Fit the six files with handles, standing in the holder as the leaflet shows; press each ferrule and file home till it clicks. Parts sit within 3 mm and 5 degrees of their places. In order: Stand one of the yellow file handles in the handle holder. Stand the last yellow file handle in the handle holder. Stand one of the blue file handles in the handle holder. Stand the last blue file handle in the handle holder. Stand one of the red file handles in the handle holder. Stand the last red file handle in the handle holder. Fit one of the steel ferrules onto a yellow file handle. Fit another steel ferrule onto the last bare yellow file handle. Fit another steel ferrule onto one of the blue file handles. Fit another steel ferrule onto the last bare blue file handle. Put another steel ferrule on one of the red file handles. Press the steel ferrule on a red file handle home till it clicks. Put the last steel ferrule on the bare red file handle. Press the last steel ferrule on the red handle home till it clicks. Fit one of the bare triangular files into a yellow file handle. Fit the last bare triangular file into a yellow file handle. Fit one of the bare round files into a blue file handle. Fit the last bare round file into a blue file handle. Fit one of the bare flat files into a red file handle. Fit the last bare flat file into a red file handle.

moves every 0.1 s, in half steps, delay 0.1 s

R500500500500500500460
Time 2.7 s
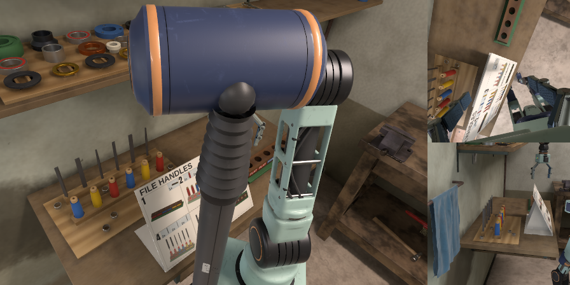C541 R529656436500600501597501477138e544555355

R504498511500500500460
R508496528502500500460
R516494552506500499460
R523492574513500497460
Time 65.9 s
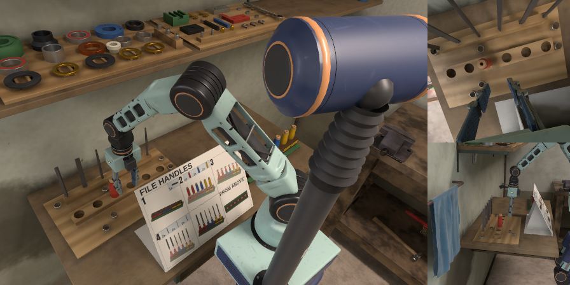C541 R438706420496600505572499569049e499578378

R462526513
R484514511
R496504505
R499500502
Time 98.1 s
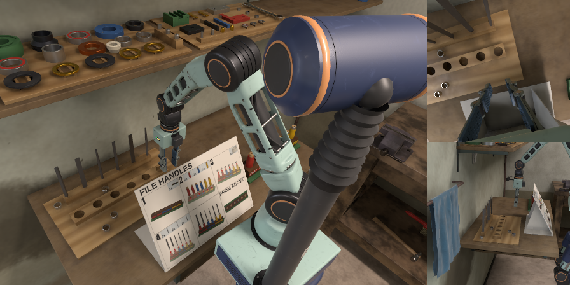C541 R472699442497600504572500569038e514568389

R412512435496500499500
R414514436e455528470
R414518434498500499500
R418522435
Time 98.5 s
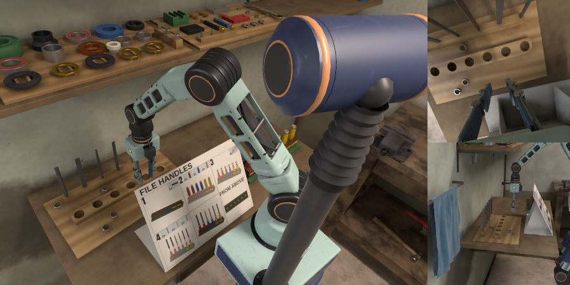C541 R452701427499600502572500569038e504574383

R418528437498500499500
R424542437
R435554443
R456558460
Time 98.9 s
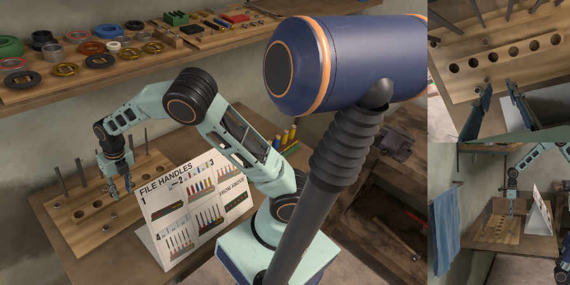C541 R435708413501600500572499569038e493583377

R477552480
R492534493
R498514499
hold
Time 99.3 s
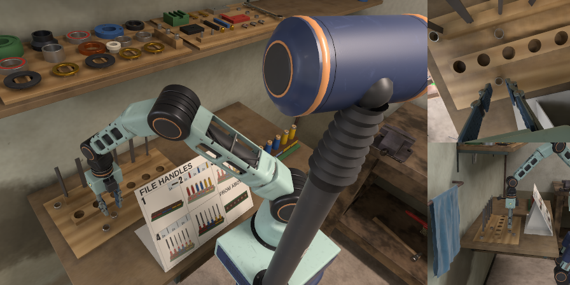C541 R428719406501600500572499569038e487591375

hold
hold
hold
R502516501
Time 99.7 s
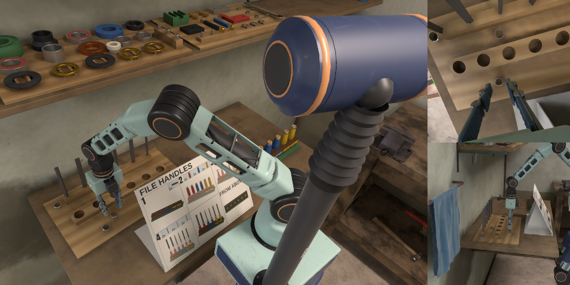C541 R428719407500600500572500569038e487591375

R502532501
R502534501
R500526500
R501520498
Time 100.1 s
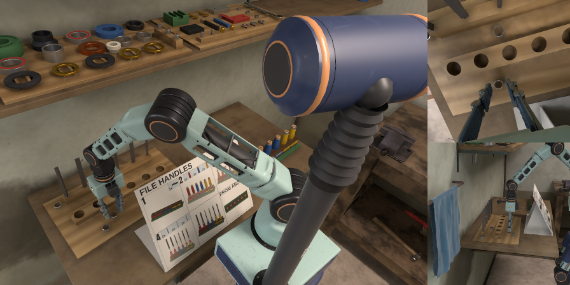C541 R429725407500600500572500569038e485594376

R500512500500500500462
R500506500
hold
R500502500
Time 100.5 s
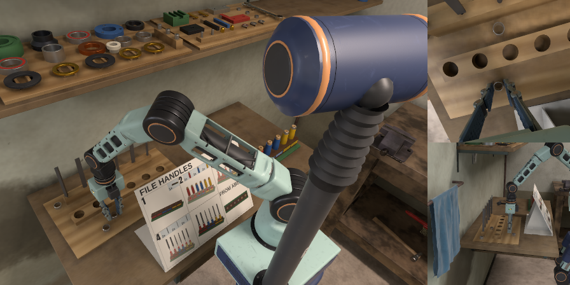C541 R429728407500600500572500569025e484596377

hold
hold
hold
hold
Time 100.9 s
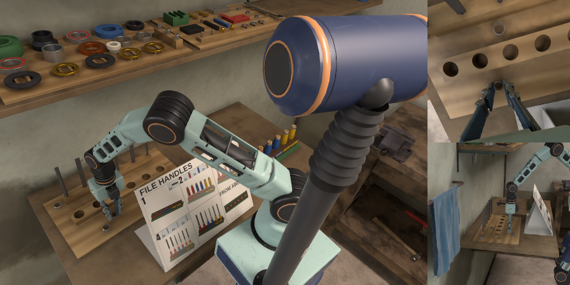C541 R429728407500600500572500569024e484596377

R503480505
R508456515
R524440537e527462509
R544440559e534458520
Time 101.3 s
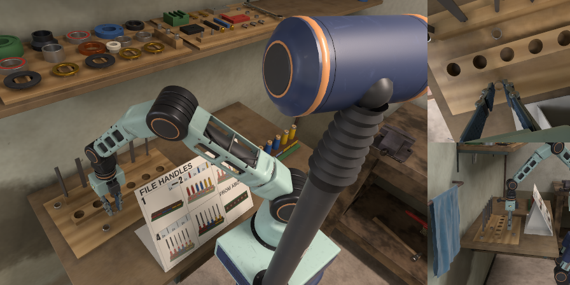C541 R430721409500600501572500569024e486593377

R560448568498500499500
R572460568
R579468566
R584472564
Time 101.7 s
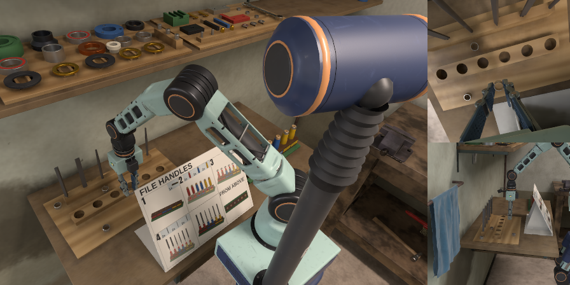C541 R444711424499600500572500569024e495583383

R586476560
R590478559
R591480555
R593482556
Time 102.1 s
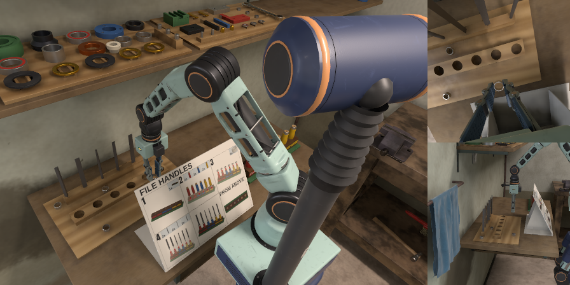C541 R464705438499600500572500569024e505575390

R591482555e539480521
R592482554e538482519
R592484552e539484521
R594484554e541486524
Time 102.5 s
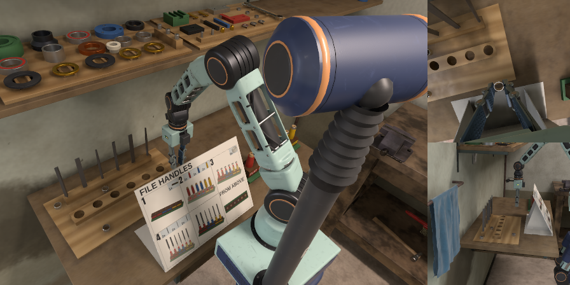C541 R484701450500600500572500569024e515570395

R592482554e539488523
R595484550e539490523
R597484551500502500500e539492523
R597482551e536496525
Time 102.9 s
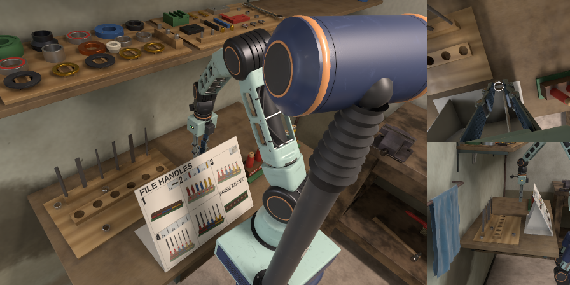C541 R505698462500600500572500569024e525567401

R595482550
R594482552
R595482550
R596480548
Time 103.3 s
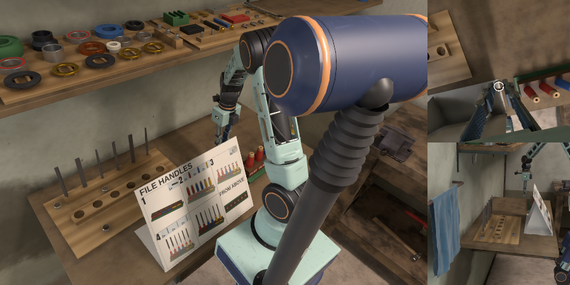C541 R527694473499600500573500569024e533566406

R598480549
R594480548
R596480548
R598480549
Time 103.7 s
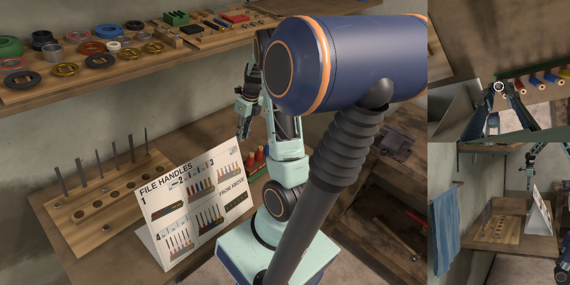C541 R548689484500600500573500569024e541567412

R596484548
R598486549e529522539
R596490547e530526542
R598496547500502500500e537532546
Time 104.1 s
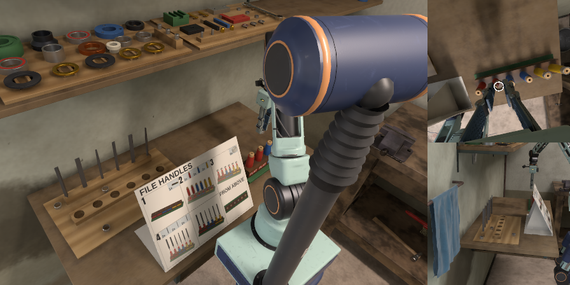C541 R570685495500600500573500569024e548571421

R595512544
R580528539
R553540526
R529546514
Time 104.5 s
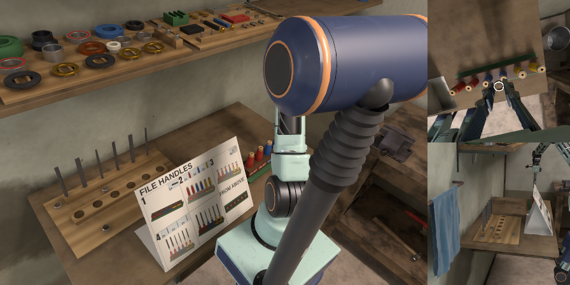C541 R589689504499600499573501568024e557579431

R509534505
R500516500
hold
hold
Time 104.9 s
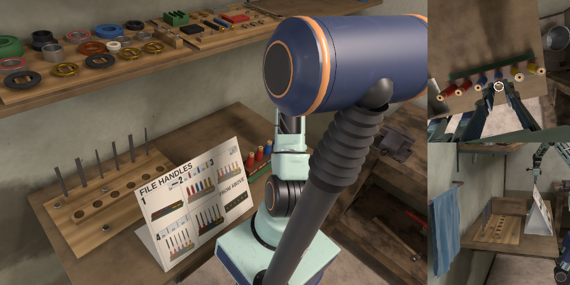C541 R591695505500600500573500568024e559583435

hold
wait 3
R499510502
R499518502
R499520502
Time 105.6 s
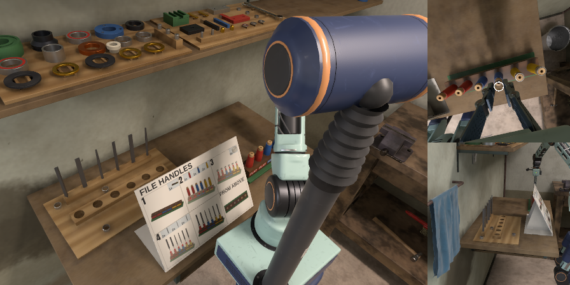C541 R591696505500600500573500568024e559584435

R498518499
R498516499
R500516500
R500522500
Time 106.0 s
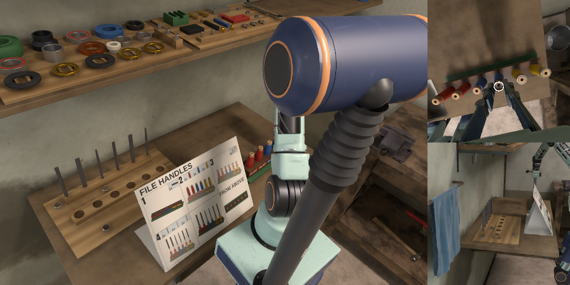C541 R591700506500600500573500568024e559585437

R500526500
R498526499
R498530499
hold
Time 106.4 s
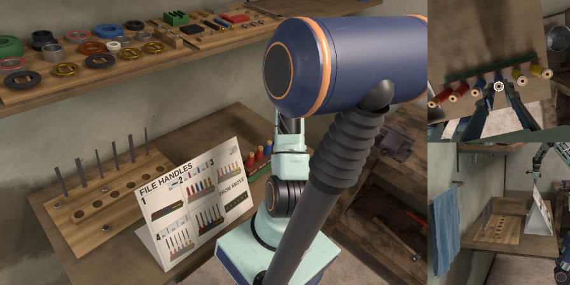C541 R591702506500600501573500568024e560586438

hold
R499510497
R499500497
R498492499
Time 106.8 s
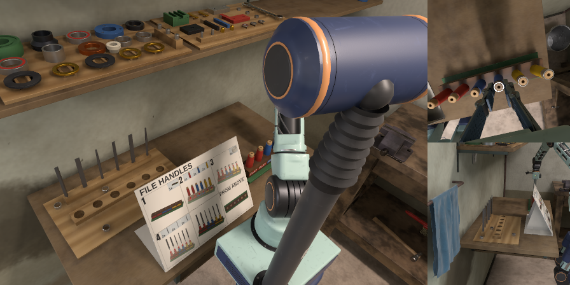C541 R591703506500600501573500568024e560586438

R500486500
R500488500
R500494500
hold
